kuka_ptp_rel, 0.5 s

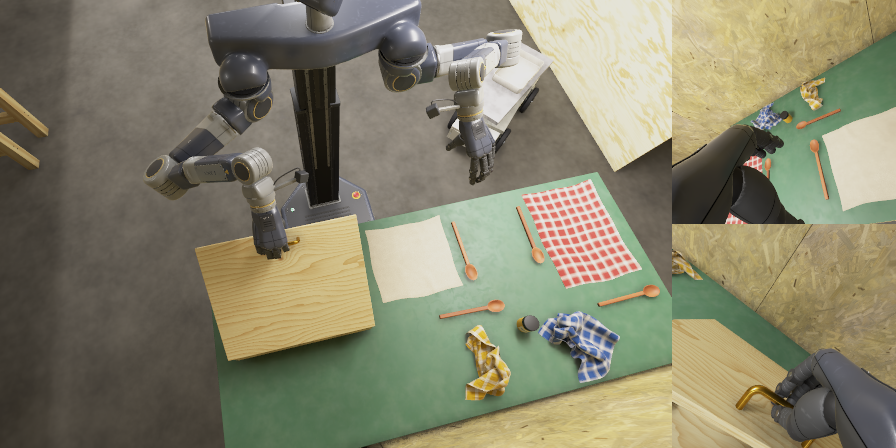R joints 56 78 -63 118 59 -96 50, 470 -211 1178, 4 1 -100, 100 -2 4, 0, tips 15 40 124, 22 51 125, 3 50 124, -12 55 121, -28 53 109. L joints 85 93 -54 127 83 -95 54, 374 305 1222, 0 0 -100, -97 -24 0, 96, tips 15 12 123, 21 -106 124, 4 -106 125, -13 -107 122, -28 -104 102. Torso joints 684. Base. Camera 805 -150 2060, -38 9 -92, 24 97 0

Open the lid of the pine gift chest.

R: PTP_REL {A1 -1.44, A2 1.46, A3 1.08, A4 -2.69, A5 1.11, A6 -0.32, A7 -1.27}
R: GRIP(0.3)
R: SET_ring({ring_x -0.5, ring_y -0.5, ring_z 0.6})
